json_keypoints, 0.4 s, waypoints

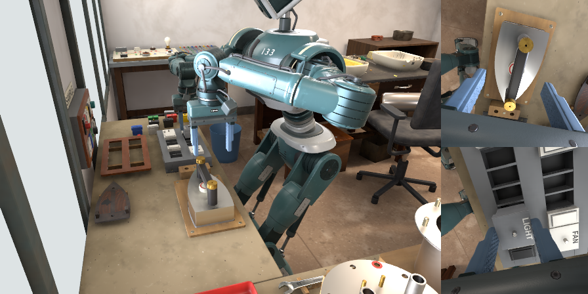R 340 -123 81, 1 0 -100, 99 -10 1, 44. L 399 297 195, 0 0 -100, 99 -11 0, 75. Base. Camera 649 979 560, -33 -83 -45, -93 37 0
{"right": {"points": [338.5, -122.6, 200.9, 308.3, -119.4, 80.6, 371.7, -126.0, 81.3]}, "left": {"points": [399.3, 296.4, 315.2, 446.5, 291.4, 195.3, 352.4, 302.1, 195.1]}, "base": [0.0, 0.0, 0.000]}

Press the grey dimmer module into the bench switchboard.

{"right": {"points": [337.7, -122.2, 176.8, 311.9, -119.6, 56.3, 368.1, -125.4, 57.4]}, "left": {"points": [400.0, 296.2, 315.2, 446.7, 291.6, 195.0, 352.4, 301.4, 195.5]}, "base": [-0.5, 0.3, 0.000]}
